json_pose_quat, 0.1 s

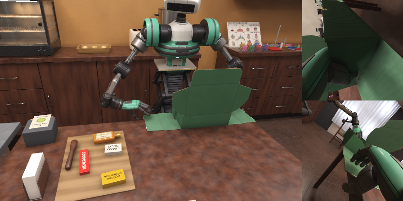R 429 -311 766, 5 55 -83, 6 83 55, 58, tips 15 10 124, 21 83 126, 4 83 125, -13 84 122, -27 82 111. L 522 113 776, 68 -4 -74, 6 100 0, 0, tips 16 -42 123, 22 -54 126, 4 -52 125, -13 -50 122, -28 -49 109. Base. Camera 1396 -453 1331, -88 17 -44, 18 98 2
{"right": {"position": [0.429, -0.311, 0.766], "rotation": [0.014, 0.037, 0.957, 0.288], "gripper": 0.058, "thumb": [0.015, 0.010, 0.124], "index": [0.021, 0.083, 0.126], "middle": [0.004, 0.083, 0.125], "ring": [-0.013, 0.084, 0.122], "little": [-0.027, 0.082, 0.111]}, "left": {"position": [0.522, 0.113, 0.776], "rotation": [0.363, 0.027, 0.931, -0.010], "gripper": 0.000, "thumb": [0.016, -0.042, 0.123], "index": [0.022, -0.054, 0.126], "middle": [0.004, -0.052, 0.125], "ring": [-0.013, -0.050, 0.122], "little": [-0.028, -0.049, 0.109]}, "base": [0.000, 0.000, 0.000]}

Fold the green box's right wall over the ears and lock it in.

{"right": {"position": [0.430, -0.283, 0.767], "rotation": [0.013, 0.037, 0.957, 0.288], "little": [-0.027, 0.085, 0.109]}, "left": {"position": [0.523, 0.114, 0.766], "rotation": [0.362, 0.028, 0.932, -0.009], "thumb": [0.019, -0.072, 0.106], "index": [0.019, -0.035, 0.116], "middle": [0.005, -0.043, 0.120], "ring": [-0.012, -0.047, 0.120], "little": [-0.027, -0.048, 0.109]}}
